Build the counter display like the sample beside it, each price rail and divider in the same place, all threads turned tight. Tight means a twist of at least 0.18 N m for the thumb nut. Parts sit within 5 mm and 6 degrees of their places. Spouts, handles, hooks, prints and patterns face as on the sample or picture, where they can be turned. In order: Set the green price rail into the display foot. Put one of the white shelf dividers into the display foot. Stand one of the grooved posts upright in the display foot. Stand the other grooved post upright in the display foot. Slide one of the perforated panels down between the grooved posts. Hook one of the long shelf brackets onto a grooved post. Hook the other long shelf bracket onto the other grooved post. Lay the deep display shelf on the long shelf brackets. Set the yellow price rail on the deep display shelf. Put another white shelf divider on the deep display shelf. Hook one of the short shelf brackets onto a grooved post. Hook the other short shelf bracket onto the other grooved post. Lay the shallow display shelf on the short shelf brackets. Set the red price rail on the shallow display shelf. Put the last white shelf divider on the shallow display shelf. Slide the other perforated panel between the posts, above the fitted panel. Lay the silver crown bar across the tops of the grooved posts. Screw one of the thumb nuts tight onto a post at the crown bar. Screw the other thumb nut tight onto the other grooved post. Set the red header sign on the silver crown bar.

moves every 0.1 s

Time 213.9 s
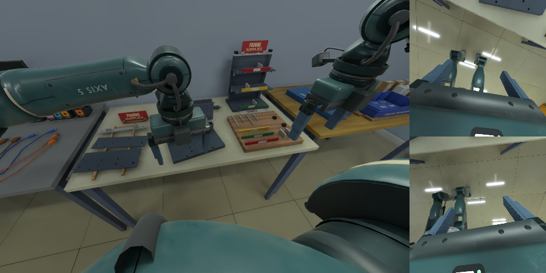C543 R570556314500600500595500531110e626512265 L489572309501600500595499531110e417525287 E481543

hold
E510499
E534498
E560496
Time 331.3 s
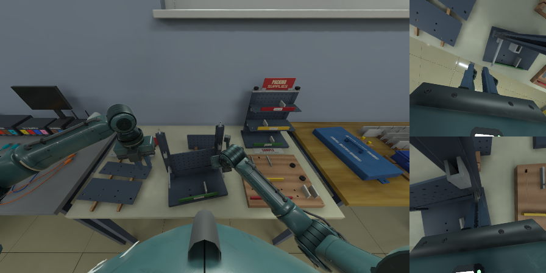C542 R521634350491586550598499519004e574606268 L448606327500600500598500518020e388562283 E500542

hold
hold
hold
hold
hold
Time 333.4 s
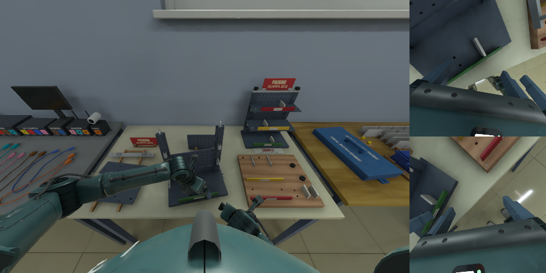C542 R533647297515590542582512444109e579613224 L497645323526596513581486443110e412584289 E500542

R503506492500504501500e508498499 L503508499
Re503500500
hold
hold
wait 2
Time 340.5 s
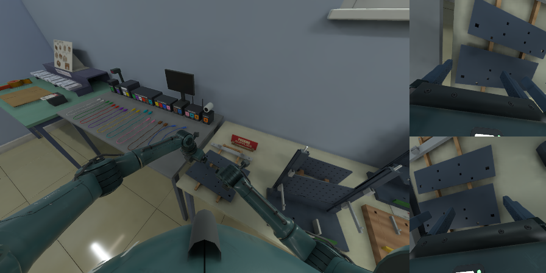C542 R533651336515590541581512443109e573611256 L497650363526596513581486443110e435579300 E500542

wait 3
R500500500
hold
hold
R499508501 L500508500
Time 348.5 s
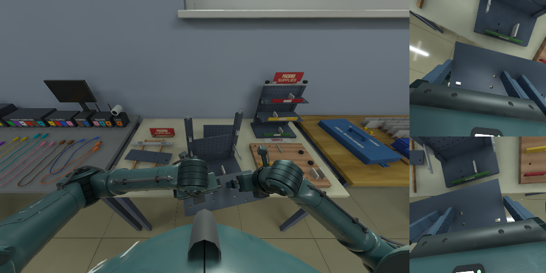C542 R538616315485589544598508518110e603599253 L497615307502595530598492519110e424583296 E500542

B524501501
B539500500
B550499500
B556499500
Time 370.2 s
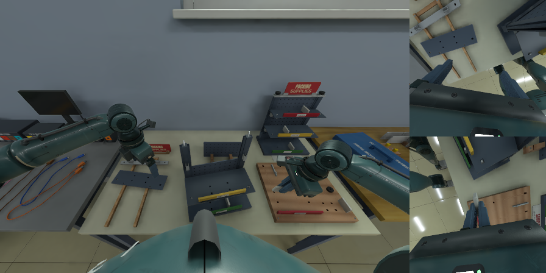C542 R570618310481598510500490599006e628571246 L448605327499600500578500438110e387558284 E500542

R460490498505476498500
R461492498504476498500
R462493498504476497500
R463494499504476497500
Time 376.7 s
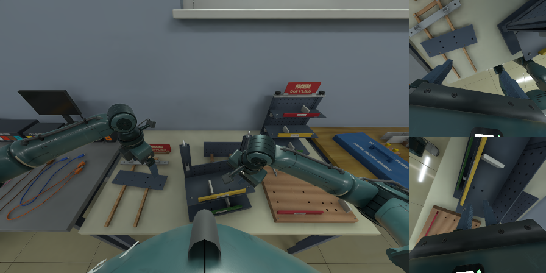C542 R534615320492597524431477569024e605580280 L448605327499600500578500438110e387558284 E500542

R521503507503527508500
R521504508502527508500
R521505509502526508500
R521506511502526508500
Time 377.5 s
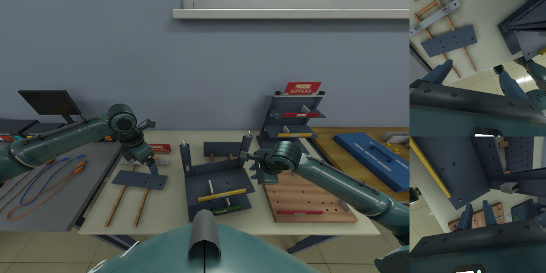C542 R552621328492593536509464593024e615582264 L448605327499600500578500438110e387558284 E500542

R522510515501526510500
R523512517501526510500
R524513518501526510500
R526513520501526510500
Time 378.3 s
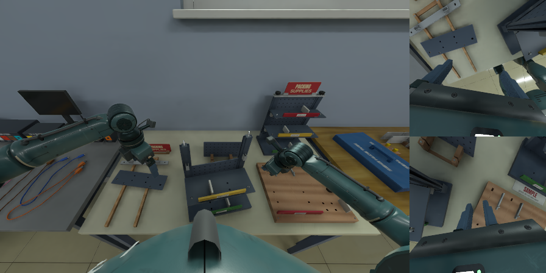C542 R576633345496589545581476554024e616586255 L448605327499600500578500438110e387558284 E500542

R533517526502525510500
R533518527502525511500
R534518527502525511500
R531517525502523510500
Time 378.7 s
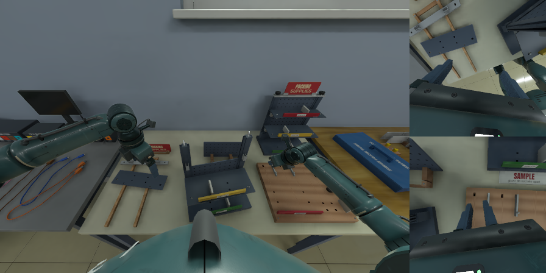C542 R591641356500588548598490519024e612590257 L448605327499600500578500438110e387558284 E500542

R526515521502520508500
R517512514502515506500
R509507508502510504500
R503504503501505502500
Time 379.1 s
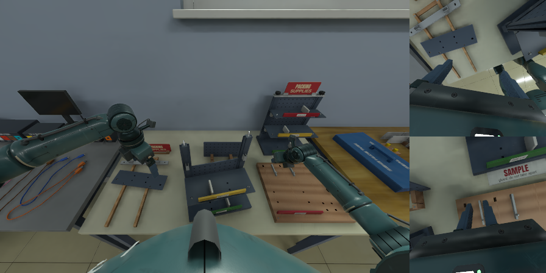C542 R598646361502587550600499498024e608592259 L448605327499600500578500438110e387558284 E500542

R501501501
hold
hold
hold
R501508500
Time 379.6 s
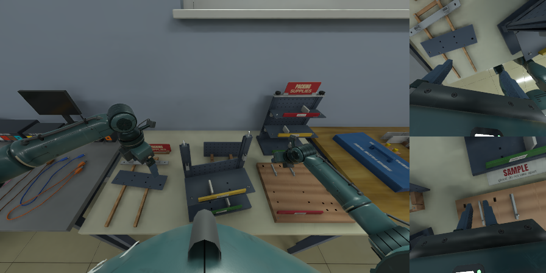C542 R598646362502587550600498498024e607593260 L448605327499600500578500438110e387558284 E500542

R501517501
R500524501499499501500
R500524500
R500519500500500500500
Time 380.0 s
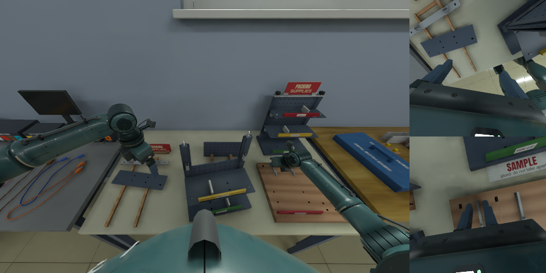C542 R598656361501587549600499499024e605594261 L448605327499600500578500438110e387558284 E500542

R500514499
R500507500
hold
hold
R500500500500500500476
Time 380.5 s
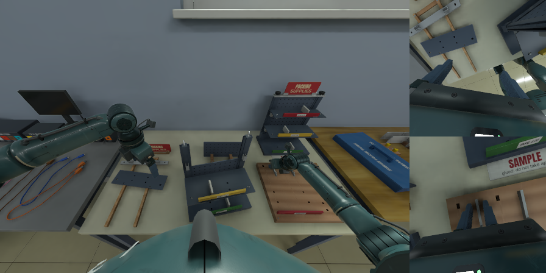C542 R598658361501587549600499499024e603595261 L448605327499600500578500438110e387558284 E500542

hold
hold
hold
hold
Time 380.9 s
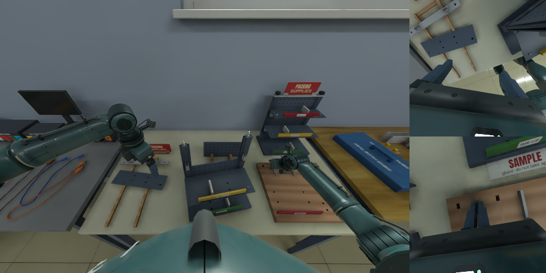C542 R598659361501587549600499499004e603595261 L448605327499600500578500438110e387558284 E500542

hold
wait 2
R500492500
R500483500
R501476500
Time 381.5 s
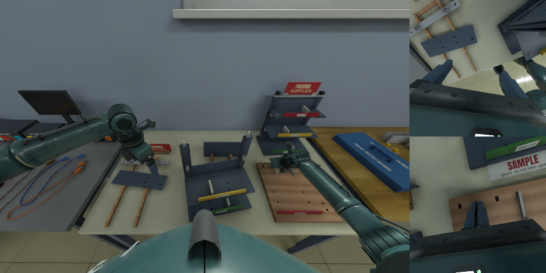C542 R598655361501587549600499499004e604595260 L448605327499600500578500438110e387558284 E500542

R500471500
R500468500
R500468500
R500475500
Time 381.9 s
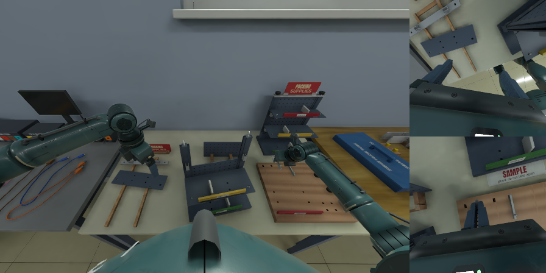C542 R598642362501587550600499499004e608591260 L448605327499600500578500438110e387558284 E500542

R500484500
R500493500
R500498500
hold
hold
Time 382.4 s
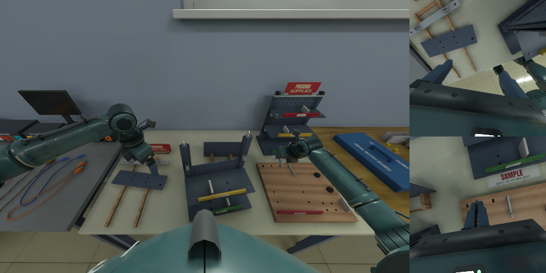C542 R598637362501587549600499499004e610590260 L448605327499600500578500438110e387558284 E500542

B496501500
B486505500
B472511499
B459516499
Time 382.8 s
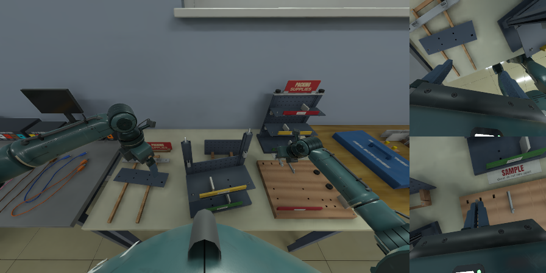C542 R598638361501587549600499499004e609590259 L448606326499600500578500438110e387558283 E500542

B450519499
B449520499
B453519499
B462515499
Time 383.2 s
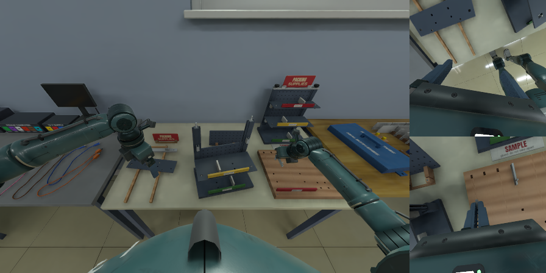C542 R598637362501587550600499499004e610590261 L448605327499600500578501438110e387558285 E500542

L500501501 B475509499
B490504500
hold
hold
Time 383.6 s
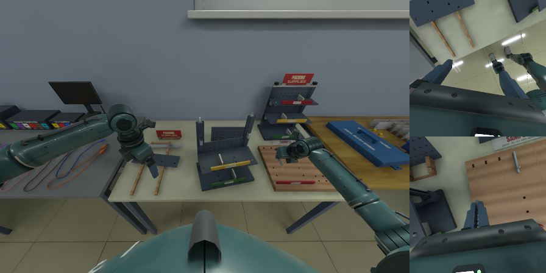C542 R598637362501587550600499499004e609590260 L448605327499600500578501438110e387558284 E500542

hold
hold
hold
hold
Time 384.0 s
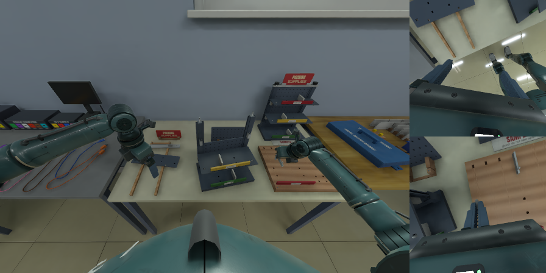C542 R598637362501587549600499499004e609590260 L448605327499600500578500438110e387558284 E500542

R493495499
R485488498
R475481497500499500500
R467476497
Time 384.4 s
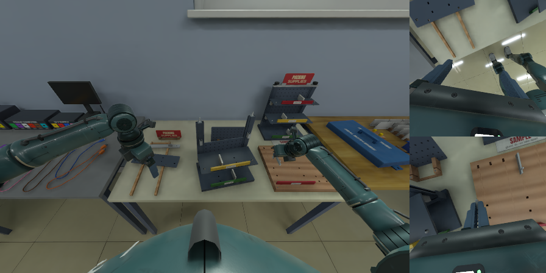C542 R592633361501587550600499499004e609590261 L448605327499600500578500438110e387558284 E500542

R461472497
R459470496500499500500
R457470496501499500500
R455472496501499500500
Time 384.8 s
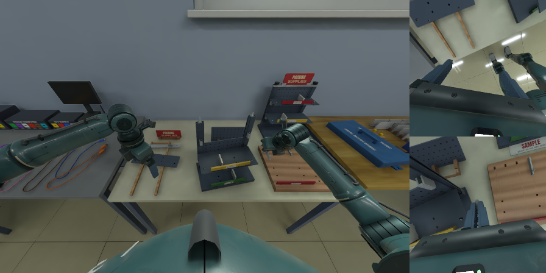C542 R574620360500586550600499501004e604591266 L448605327499600500578500438110e387558284 E500542

R455473497501498500500
R454475497500497501500
R451478497500496501500
R450481498501496500500
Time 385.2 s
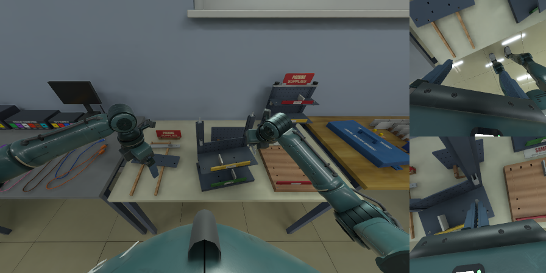C542 R554609359498586551600500505004e595592275 L448605327499600500578501438110e387558284 E500542

R450484498500495500500
R449486498500495500500
R449486498500495500500
R449486498500496500500
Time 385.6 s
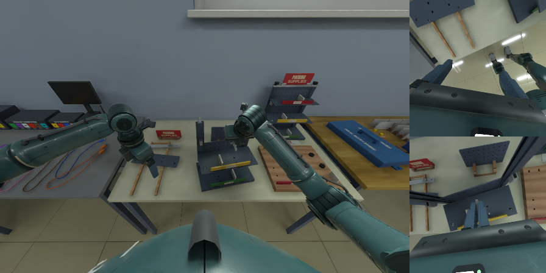C542 R531602359495586551599499512004e582591285 L448605327499600500578501438110e387558284 E500542

R449486498500496500500
R449487498500496500500
R453489498499497500500
R460491499500497500500
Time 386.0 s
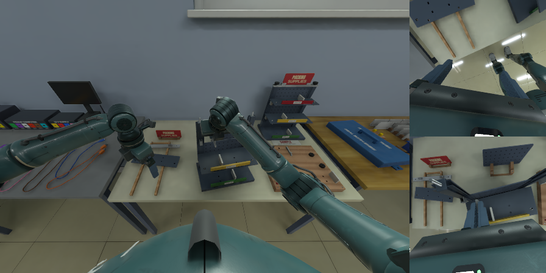C542 R509596358492586550599499517004e566587293 L448606327499600500578501438110e387558284 E500542

R471495500
R481499501500498501500
R491500501
hold
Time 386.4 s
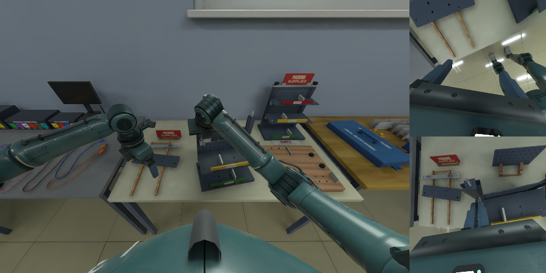C542 R500595359491586550598499520004e559586294 L448606327499600500578500438110e387558284 E500542

R500500500
hold
hold
R499503504499501499500
R498506508
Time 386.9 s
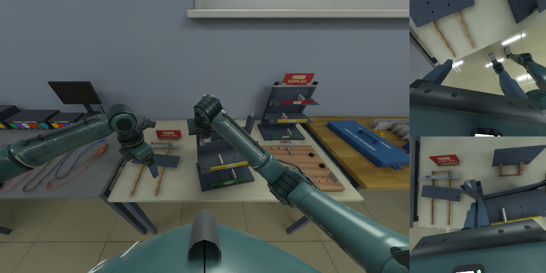C542 R500596360491587549598499519004e559585295 L448605327499600500578500438110e387558284 E500542

R498509507
R500511503
R500510500
R500508499
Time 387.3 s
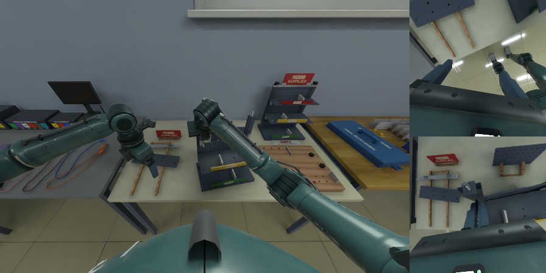C542 R499600361491586550598499519004e558586294 L448605327499600500578500438110e387558284 E500542

R500505499
hold
hold
R500504499
R500508500
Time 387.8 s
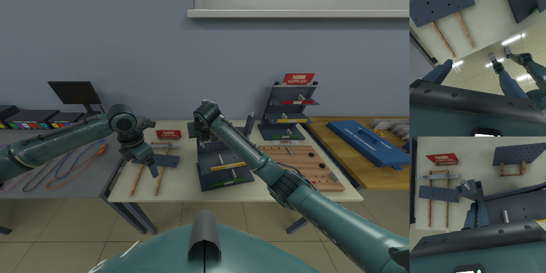C542 R499602361491586550598499519004e559587293 L448606327499600500578500438110e387558284 E500542

R500510500
R500509499e503501499
R500508499
R501507500
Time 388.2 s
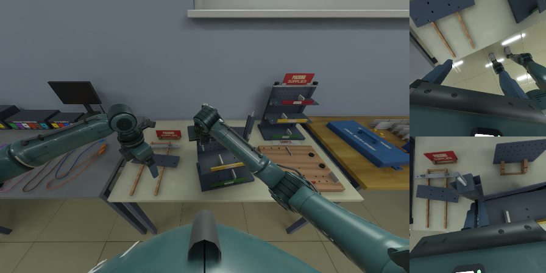C542 R499606361491586550598499519004e560588293 L448606327499600500578500438110e387558284 E500542

R501505500
hold
R501503499
R501501499
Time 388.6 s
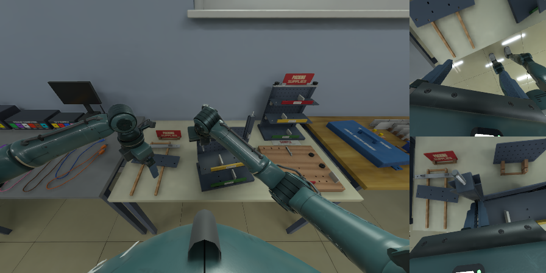C542 R499606361491586550598499519004e560588292 L448606327499600500578500438110e387558284 E500542

hold
hold
R500501500499500499516
hold
hold
